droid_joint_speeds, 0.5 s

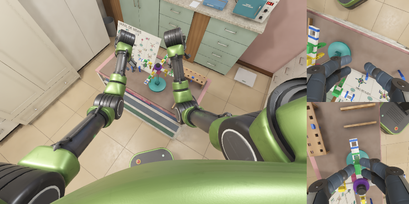R joints -1 25 103 -28 -100 -143, 608 -258 320, -4 3 -100, -67 74 5, 8, tips 0 -13 145, 12 11 147, -12 12 146. L joints -21 43 63 -28 -99 -103, 684 10 270, -7 -21 -98, 48 85 -21, 23, tips 0 20 146, 12 -20 147, -12 -19 146. Torso joints 750. Base. Camera 95 -14 934, 43 -10 -90, -22 -98 0

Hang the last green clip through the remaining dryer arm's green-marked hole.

[-0.01, 0.00, 0.00, 0.00, 0.01, 0.00, 1.00, 0.000, 0.000, 0.000, 0.000, 0.000, 0.000, 0.000, 0.000, 0.000, 0.00, 0.00, 0.01, 0.00, 0.00, 0.00, 0.82, 0.000, 0.000, 0.000, 0.000, 0.000, 0.000, 0.000, 0.000, 0.000, 0.000, 0.000, 0.000, 0.000]
